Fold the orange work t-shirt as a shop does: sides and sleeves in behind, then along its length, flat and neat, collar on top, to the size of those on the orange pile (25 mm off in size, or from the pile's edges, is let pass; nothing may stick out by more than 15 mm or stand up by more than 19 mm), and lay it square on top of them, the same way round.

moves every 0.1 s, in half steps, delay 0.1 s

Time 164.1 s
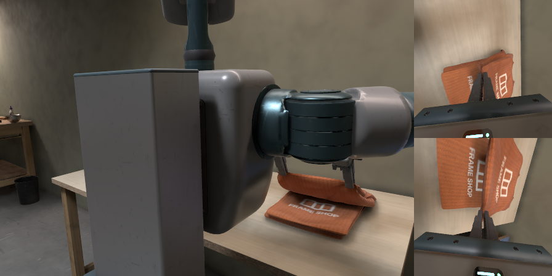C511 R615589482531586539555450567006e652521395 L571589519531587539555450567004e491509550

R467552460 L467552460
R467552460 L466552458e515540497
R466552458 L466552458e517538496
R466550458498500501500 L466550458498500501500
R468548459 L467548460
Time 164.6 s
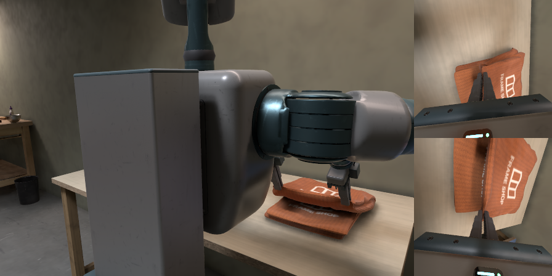C511 R609601474531586539555450567006e652529395 L564601510531587539555450567005e495518549

R468546461497500502500 L469546463497500502500
R470542465 L472542464
R473536470497500502500 L474536467497500502500
R477530472e498518501 L477532472
R479524475497500502500e500514500 L480526477497500502500
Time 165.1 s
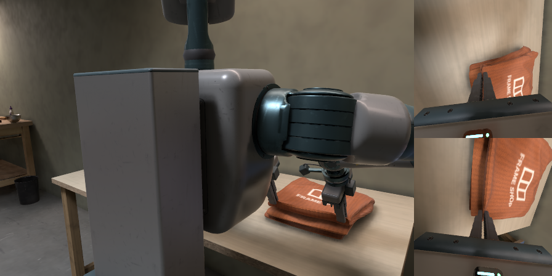C511 R603610467530588538556452567006e651537394 L558610503530588538555452568005e498526547

R482518480 L482520480
R489512486
hold
L494506494
hold
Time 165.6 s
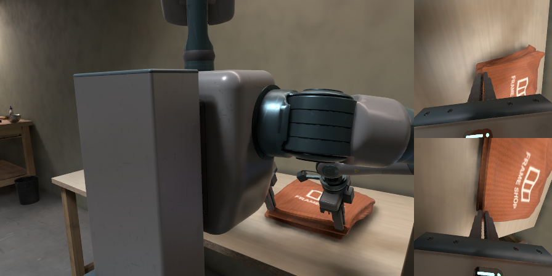C511 R601613464530588538556452567007e651539394 L557612500531588537555452568005e498529547

hold
R499494498497498502500 L497494499
R501482502 L498484501496500505500
R503468505495500503500 L502470506
R505460508495500503500 L505460508495500503500
R509450513495500503500 L509450513495500503500
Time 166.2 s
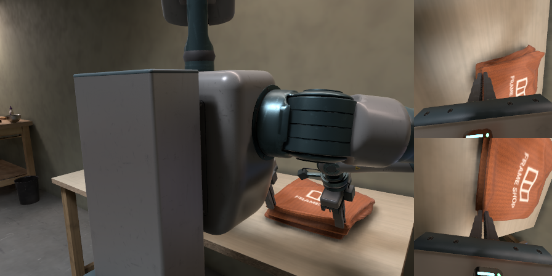C511 R602610464529589536556454568006e652535394 L557610501529589536556454569005e497525547

R511442517495500503500e503470498 L511444517e484444508
R513436520e505442504 L515436519497500502500
R517430522497500502500 L517430522495500503500
R521424525495500503500 L519424526495500503500
R524418530495500503500 L522418531495500503500
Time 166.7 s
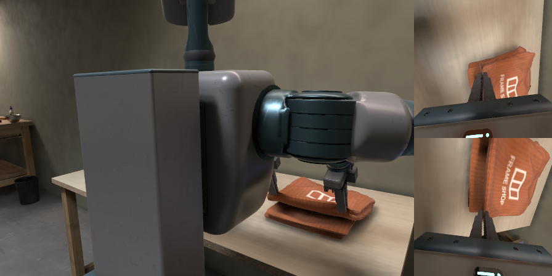C511 R605597469527590534557457570006e653523394 L560597505527590533557457570004e494513549

R526410536493500504500 L527412535495500503500
R531406540493500504500 L532406541496500505500
R535400546493500504500 L535402546494500506500
R537396550496500505500e493434507 L537398550493500504500
R539394553494500506500 L539394553493500504500
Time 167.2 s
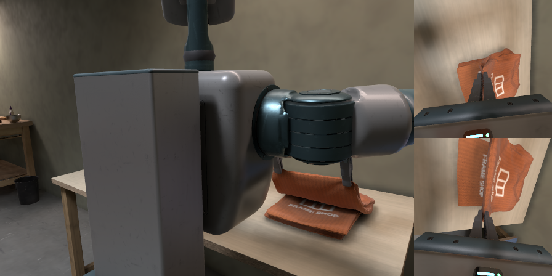C511 R612578477524593529559463572006e652510395 L567578513523593529559462572004e488499549

R539394553493500504500 L539392553493500504500
R538394551493500504500 L539394553493500504500
R538394551493500504500 L538396551493500504500e498450487
R536398548493500504500 L536398548493500504500
R533400548493500504500 L534400545494500506500
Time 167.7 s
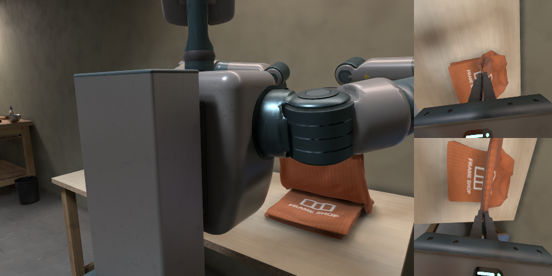C511 R620556488520595524560469574006e649498400 L576557525520595524560469573004e486488547

R531404544494500506500 L533404543494500506500
R530406542494500506500 L532408541494500506500
R531412540493500504500 L529412541493500504500
R528414536495500503500 L528416539493498504500
R525420534495500503500 L526420536495500503500
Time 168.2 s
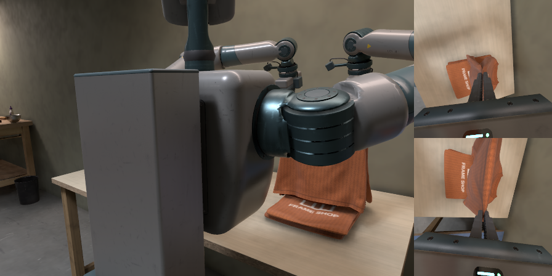C511 R628537498515597519561476575006e645489408 L583537534515597519562476575004e491481543

R524426532495500503500 L524426532495500503500
R521432529495500503500e471464543 L521432529496500505500e536474472
R519440526495500503500e470466541 L519440526e536474472
R517446522 L517448522498500504500e535478473
R512456518497500502500 L512456518497500502500
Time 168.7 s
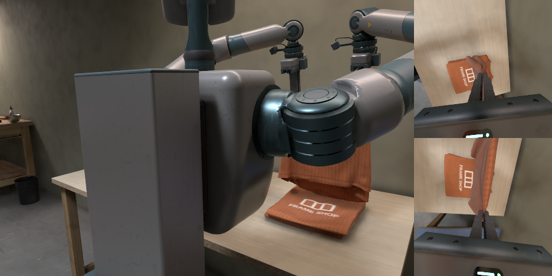C511 R633523505512598515562481576006e639481415 L588523541512598515562481576004e498475537

R508470512 L508470512
hold
hold
R499496498
hold
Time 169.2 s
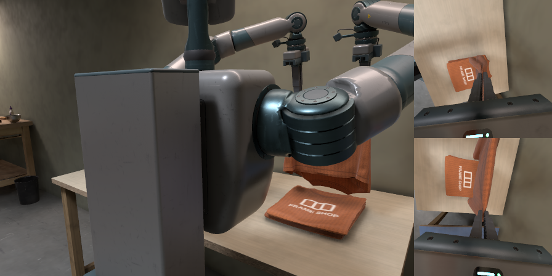C511 R634518507511598514562482576006e637480417 L590518543511598513563482576004e500474536

hold
hold
hold
B500503500
B499507500
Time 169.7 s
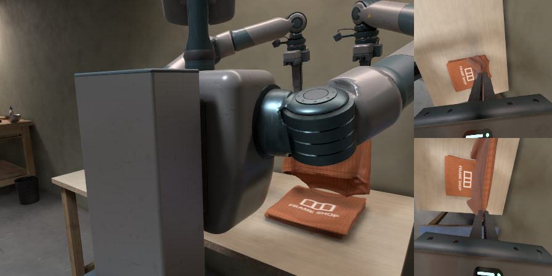C511 R635518507511598514562482576006e637479418 L590518543511598514563482576004e499474536

B499513500
B499518500
B498524500
B498529500
B498533500
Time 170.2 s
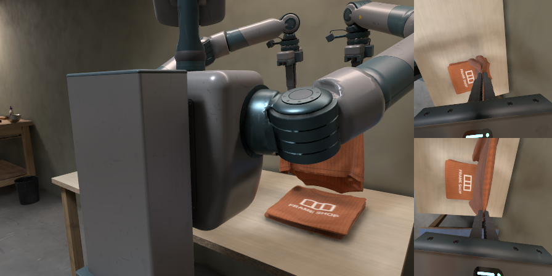C511 R627518512511598514562482576006e628479424 L582518549511598514562482576004e490474542

B497538500
B496543500
B496547500
L493496500 B496550500
B496554500
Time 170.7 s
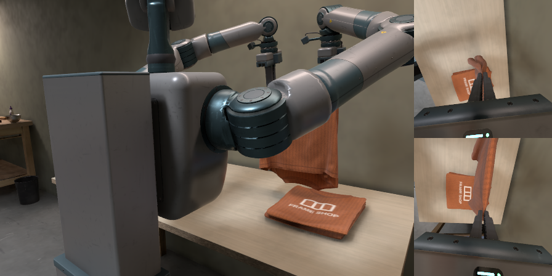C511 R608518525511598514562482576006e608479438 L563518562511598514563482576004e470474556

B496558500
B496561500
B495564500
B495566500
B495568500
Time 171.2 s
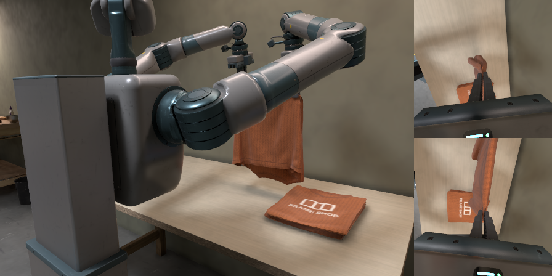C511 R581518544511598514562482576006e580480457 L536518581511598514563482576004e442474575

B495570501
B494572500
B494573500
B495573500
B495573500
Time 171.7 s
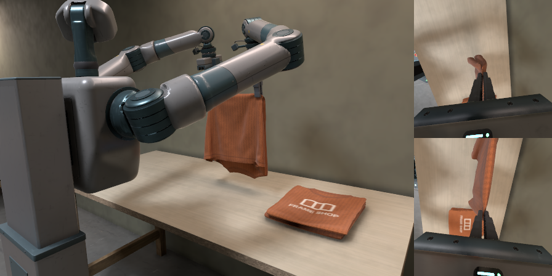C511 R548518567511598514562482576006e547480480 L503518603511598514562482576004e409474598

B495573500
B494573500
B494572500
B495571500
B495569500
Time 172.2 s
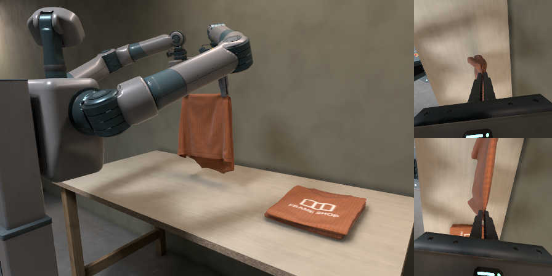C511 R515518590511598514562482576006e514479503 L470518626511598513563482576004e377474621

B495566500
B495564500
B495561500
B496558500
B496555501
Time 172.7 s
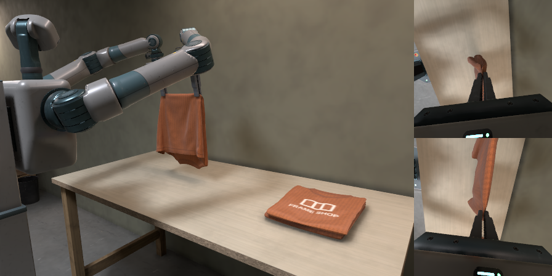C511 R485518610511598514562482576006e485480522 L441518647511598513562482576004e348474641

B496551500
B496547500
B497543500
B497538500
B498533500
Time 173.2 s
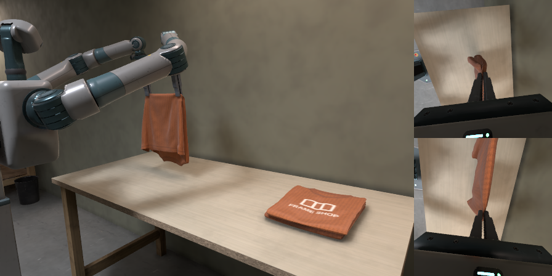C511 R463518625511598514562482576006e465479537 L418518662512598513562482576004e327474655

B498529500
B498524500
B498518500
B499513500
B500508500
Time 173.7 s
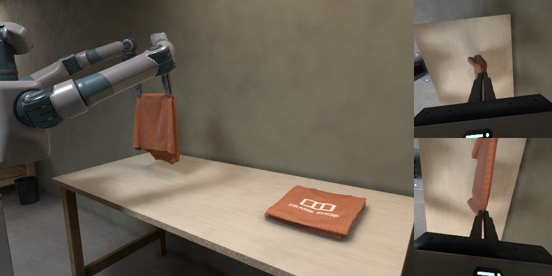C511 R452518633511598514562482576006e455479544 L407518670512598513562482576004e317474662

hold
hold
hold
hold
hold
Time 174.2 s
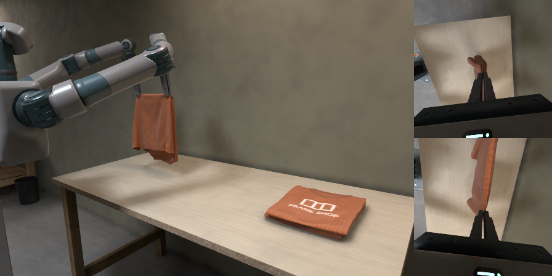C511 R452518634511598514562482576006e454480544 L407518670511598514562482576004e317474662

hold
hold
hold
hold
R488498493498506501500 L494498502499504503500
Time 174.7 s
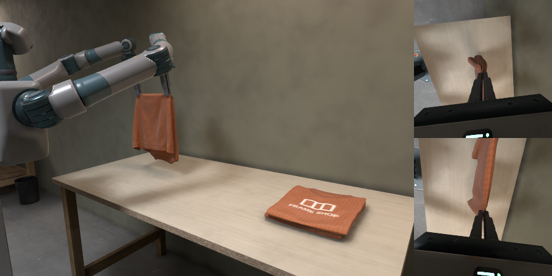C511 R452518634511598514562482576006e454480544 L407518670511598514562482576004e316474662

R478498488499510503500 L492498505499510503500
R466500484499514503500 L488500508499514503500
R460500483499516506500 L485500510499518503500
R455500482499520506500 L483500511499520506500
R452500481499522506500 L482500512499520506500
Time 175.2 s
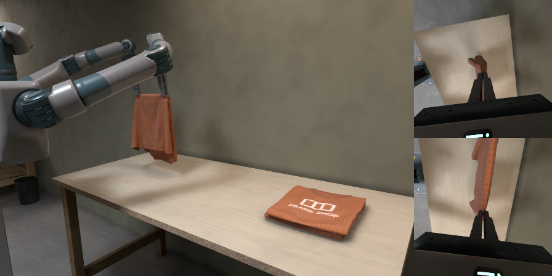C511 R447518631510599513569484571006e454479543 L405518672510599512569484570004e316475663

R447500482499524506500e493484500 L482500512499522506500
R444500479497524507500e488472496 L480502513499524506500
R436500479497526507500e486470500 L480502513499526506500
R432500480497528507500 L478502514499528506500
R429502482497530507500 L480502513499530506500
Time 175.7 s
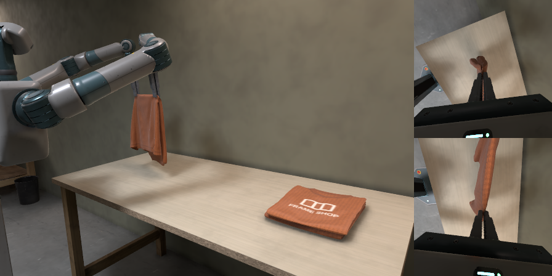C511 R435519628508599510581488558006e452474542 L402519675508599510581488558004e314477665

R427504483497530507500 L480502513499532506500
R423504484499532506500 L480502513499532506500
R419502486499532506500 L478502514499532506500
R415502486499534506500 L477502513499534506500
R411502489497534507500 L476502511499534506500
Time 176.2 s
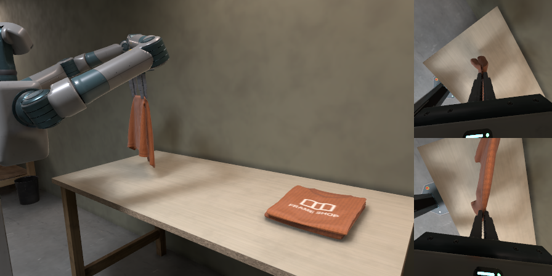C511 R420520624506600507592492538006e449471545 L398520678506600507592492538004e312479667

R410502490497536507500 L478504510499536506500e496506505
R409502492499536506500 L479504509499536506500
R409502495499536506500 L479504509498536504500
R407504496499536506500 L478502507498536504500
R406504502499536506500e459474536 L477504505499536503500
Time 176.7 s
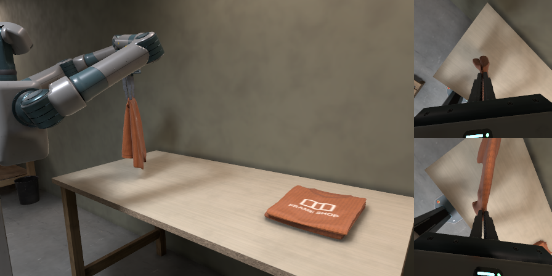C511 R401521623504600504599496512006e443466551 L394521680504600504599496512004e310480668

R407504503498536504500 L477504505499536503500e491498504
R406502506499536503500 L478504503499536503500e487490502
R406504506499534503500 L477502501499536503500e488490500
R408504510499534503500 L478502500499534503500e489500505
R411504510499534503500 L478502500499534503500e490506507
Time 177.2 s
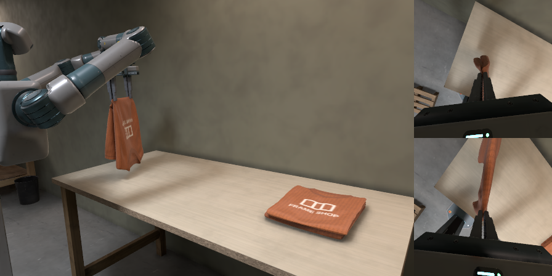C511 R381522624503600502599498486006e432459559 L389522682502600503599498486004e306479669

R413504513499534503500e451496549 L477504498498534504500e490508507
R414504515499532503500 L477504498497532502500
R418502517499530503500 L476502496498530501500
R421502518499530503500 L478502495498530501500e484500505
R425502518499530503500 L478502493498530501500e482490502
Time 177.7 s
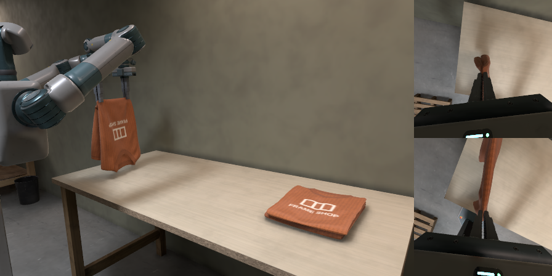C511 R363524628502600501593499463006e420457568 L384524682501600501593499463004e302480671

R429504515499528503500 L478502493498528501500e484490501
R434502516501526502500 L478500493500526500500
R439502516501524502500 L480502491500524500500
R444502517501522502500 L481500493500522500500
R450502516500520500500 L483502492499520503500
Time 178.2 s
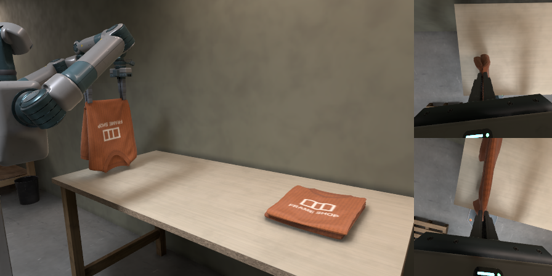C511 R349524633500600500584500446005e409455574 L380524681501600500584499446004e297479672

R457500514500518500500 L484500494499518503500
R464500511500514500500 L488500493501514502500
R476500506501510502500 L491500494500510500500
hold
L499498496
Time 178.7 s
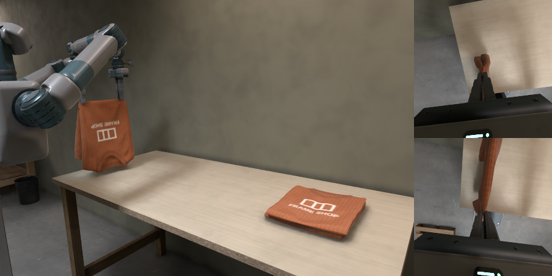C511 R341525636500600500578500437005e402454577 L377525681500600500578500437004e295480673

hold
hold
hold
hold
R500498493 L501496494
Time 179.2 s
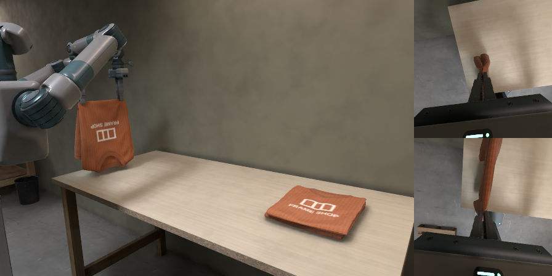C511 R340525636500600500577500436005e402454577 L377525681500600500577500437004e295480673

R502498492
R503498493 L503496493
hold
hold
hold
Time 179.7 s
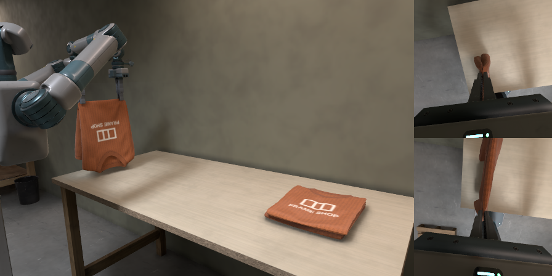C511 R341525635500600500577500437005e403454577 L377525680500600500577500437004e296480673

hold
L499498496
hold
hold
hold
hold
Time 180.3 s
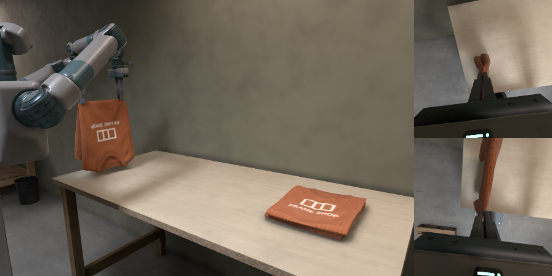C511 R341525635500600500577500437005e402454577 L377525680500600500577500437004e295480673

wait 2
R499508496 L499508496
R501520494501500502500 L501520494501500502500
R503532493502500503500 L503532493502500503500
R506536494 L506536494
R510538489505500504500 L511536491505502504500
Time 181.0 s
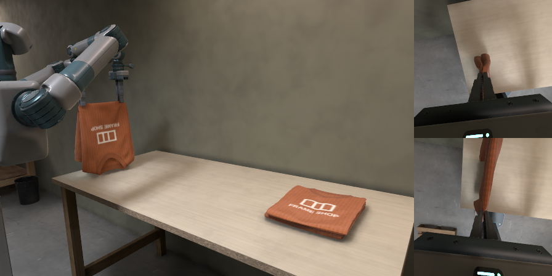C511 R341530635499600501577501437005e405456577 L378530680499600500577501437004e296482674

R513536487506500506500 L513536487505502504500e521510499
R519534478506500506500 L519534478506500506500
R529532471505500508500 L529530471507500507500
R538528466505500508500 L538528466507500507500
R543526463505500508500 L543526463507500507500
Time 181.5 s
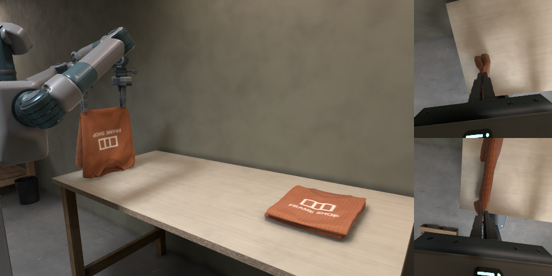C511 R346538631494600505577507437005e414459574 L382537676494600505577507437004e302483672

R543522460504500507500 L544522462506500506500
R543520460504500507500 L543518460506500506500
R543518460505500504500 L542518458505500504500e559500476
R543518460505500504500 L542520458505500504500
R541520461503500505500 L541522461503500505500
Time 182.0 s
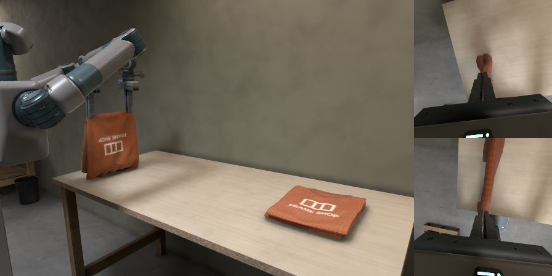C511 R355542624490599509577513437005e427461566 L392542668490599508577513437004e314484668

R541524461 L541524464
R539528465502502503500 L539526465502500503500
R536528467 L536528467
R533528469501500502500 L533528469503502501500
R531526470501500502500 L529528471503502501500
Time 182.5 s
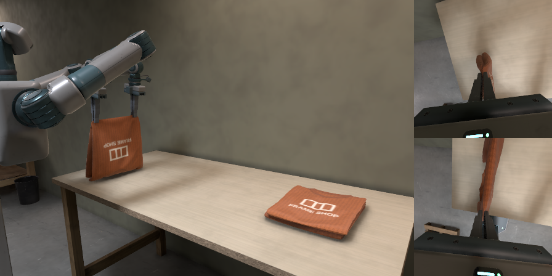C511 R364548617488599510576516437005e437465558 L400548661488599510576516437004e324487664

R527528473 L529526474
R525526476501500502500 L525524476501500502500
R522524479 L522522479
R517520482 L517520482
R510512489 L510514486
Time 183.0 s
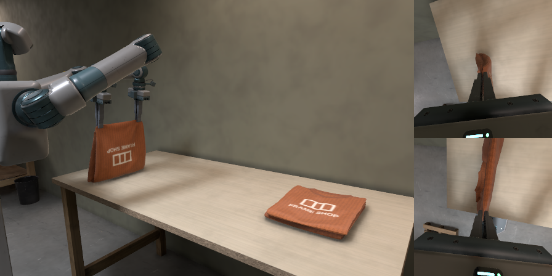C511 R369554612486598511576517437005e443469554 L406554657487599511576517437004e330490661

R503506493
hold
hold
hold
hold
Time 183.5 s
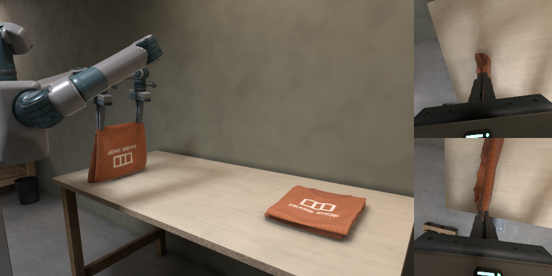C511 R370555611487599511576517437005e444469553 L407555656487599511576517437004e331491661

hold
R498498501 L498498501
hold
hold
R497498499 L497498499
hold
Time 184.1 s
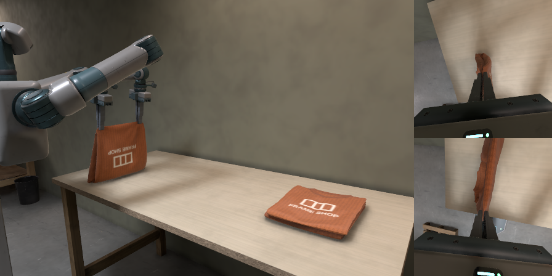C511 R370555612487599511576517437005e444469553 L407555656487599511576517437004e331491661

hold
R497498499e498498501 L496498501
R494498502 L494498502 B500498500
R489498505 L489498505e498496501 B500495500
R486498507 L487498506 B500493500
R485498510 L485496510 B500491500
R481498515 L480498513 B500490500
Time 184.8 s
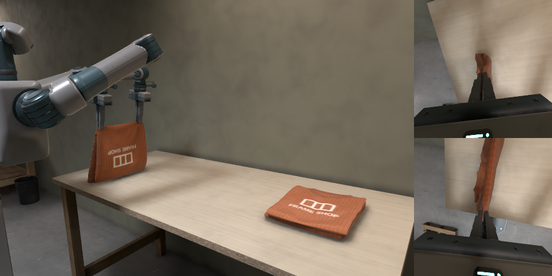C511 R370555611487599511576517437005e444468553 L407555656487599511576517437004e331490660

R476498518 L475498516 B500488500
R473498520 L470498520 B500487500
R470498520 L469498522501500502500 B500485500
R468498521 L469498522 B500485500
R469498522 L469498522 B500485500
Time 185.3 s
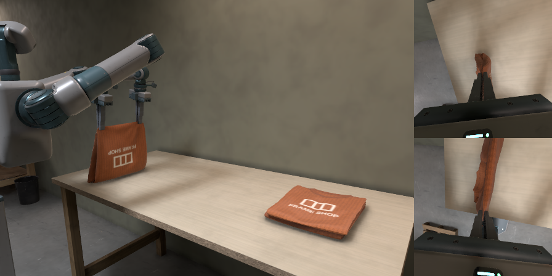C511 R370555611487599510576517437005e445468555 L407555656487599511576517437004e331490659

R469498522 L468498521 B500485500
R468498524 L466498522 B500485500
R468498521 L469498522e473498513 B500485500
R472498519 L473498520 B500486500
R475498516 L476496518 B500488500
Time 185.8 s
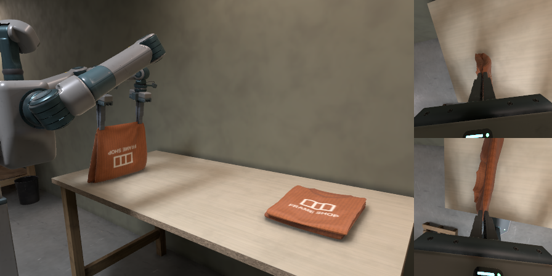C511 R370555611487599511576517437005e446468556 L407555656487598511576517437004e331490657

R478498514 L477496515 B500490500
R480498513 L480496513 B500492500
R483498511 L483498511 B500494500
R488498508 L489498505 B500496500
R492498503 L492498503
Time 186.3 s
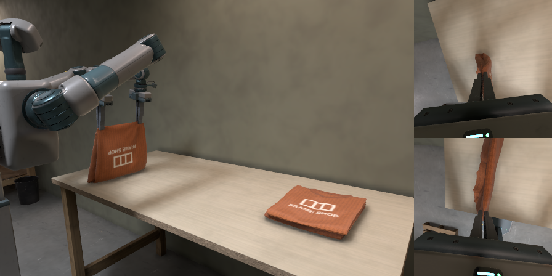C511 R370555611487599511576517437005e446468556 L407555656486598511576517437004e331490656

hold
hold
hold
hold
hold
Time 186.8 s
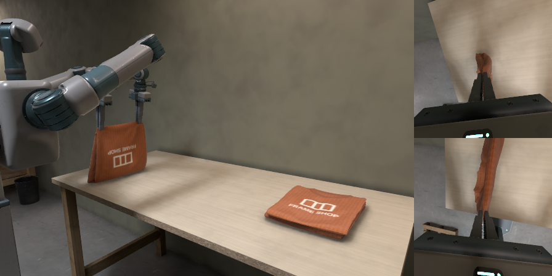C511 R370555612487599511576517437005e445468556 L406555657486598511576517437004e330490656

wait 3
R506504491 L506504491
R515512486 L513512484
R522520479501500502500 L522518479501500502500
R529524474 L527524475
R532528472502500503500 L531528470
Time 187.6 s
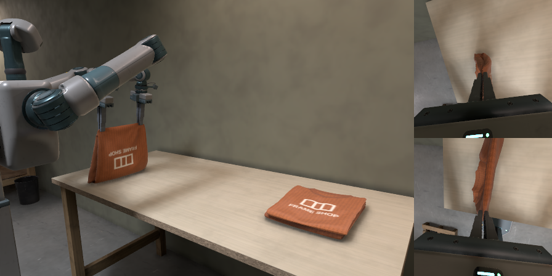C511 R373558609486598511576518438005e449470554 L409558654486598511576518438004e334491655

R534530468 L533530469503500501500
R536534467 L536534467
R536538464501500502500 L538538466504500502500
R539544465503500501500 L541542464
R541546464504500502500 L541546464e554522472
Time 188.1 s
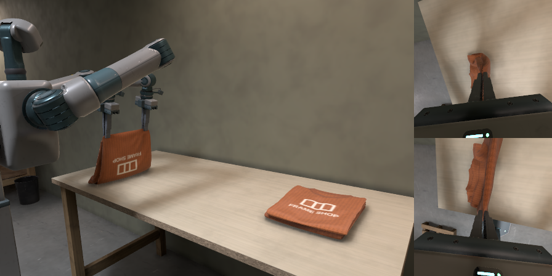C511 R380565603485598512576519438005e455473550 L416565648485598512576520438004e341495652

R543548463 L541550461503500501500e557526470
R541552461502500503500 L541552461504500502500
R541556461 L541554461
R543558463502500503500 L543558463504502502500
R543560463e543542460 L541562464
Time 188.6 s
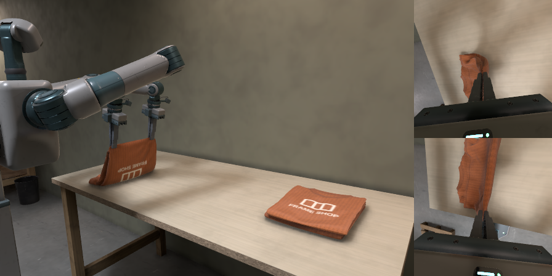C511 R390578595483597514575522438005e467482541 L427577640483597514576522438004e355502645

R543562463 L543562463
R541564461501500502500 L540562462501500502500
R540564462 L541564464
R539564465 L539566465503500501500e555546452
R539564465 L539564465e546542453
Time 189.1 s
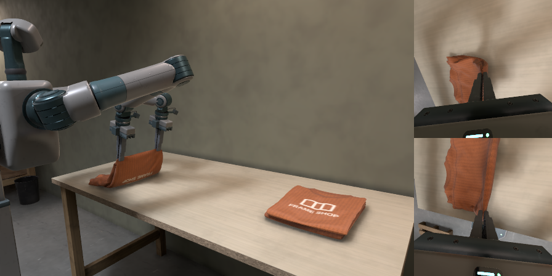C511 R399591588481597515575524439005e475492532 L436592632481597515575524438004e365512637

R538564466 L536562467
R534562468e528548463 L536562467
R533562469e523546469 L533560469
R533560469e521544467 L533558469
R531558470e522546464 L531556470
